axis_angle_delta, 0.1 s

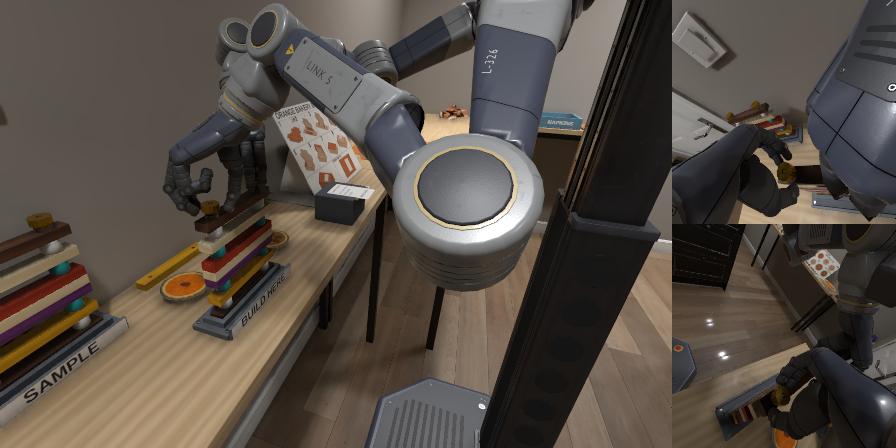R 460 194 213, -1 0 -100, -55 84 0, 32, tips 15 23 124, 24 70 126, 6 70 126, -10 40 66, -22 39 60. L 459 314 212, 1 0 -100, -89 -46 0, 32, tips 15 -23 124, 24 -70 126, 6 -70 125, -10 -41 65, -21 -39 59. Base. Camera 131 685 412, 31 -84 -44, -94 -35 2

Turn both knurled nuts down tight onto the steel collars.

right position: 0.1 0.0 -0.1; rotation: -0.55 -0.18 -0.82 0.2; gripper: 2.9; thumb: 0.0 0.2 0.0; index: 0.0 -0.3 0.0; middle: 0.0 -0.2 0.0; ring: 0.0 0.0 0.0; little: 0.0 0.0 0.0
left position: 0.0 0.1 -0.1; rotation: 0.20 0.84 -0.51 0.2; gripper: 3.0; thumb: 0.0 0.0 0.0; index: 0.0 0.3 -0.1; middle: 0.0 0.1 0.0; ring: 0.0 0.1 0.0; little: 0.0 0.1 0.1
base: 0.0 0.0 0.0
